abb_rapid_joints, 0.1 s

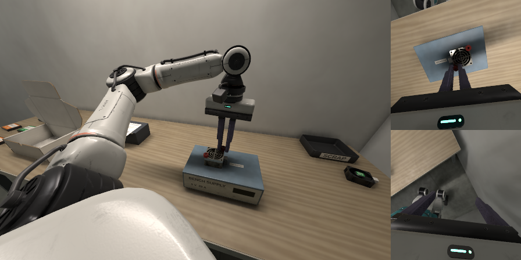R joints -15 142 38 82 -41 105 -155, 397 -315 305, 0 0 -100, 0 -100 0, 128. L joints 124 61 -102 107 110 -102 -102, 406 305 128, 0 0 -100, -52 85 0, 15. Torso joints 206. Base. Head 54 30. Camera 122 73 400, 50 70 -50, 81 -58 0
T_ROB_R: MoveAbsJ [-15.4,142.1,38.5,82.1,-40.7,105.3,-155.4], vmax, fine, tool0;
T_ROB_R: g_MoveTo 128.0;
T_ROB_L: MoveAbsJ [123.6,61.4,-102.4,107.3,110.3,-101.8,-102.3], vmax, fine, tool0;
T_ROB_L: g_MoveTo 14.6;
Set_torso [206.2];
Set_base [0.0,0.0,0.0];
Set_head [54.5,30.2];

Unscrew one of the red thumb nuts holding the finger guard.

T_ROB_L: MoveAbsJ [123.9,61.3,-102.8,107.3,110.5,-101.6,-75.8], vmax, fine, tool0;
T_ROB_L: g_MoveTo 0.0;
Set_base [-0.1,0.0,0.0];
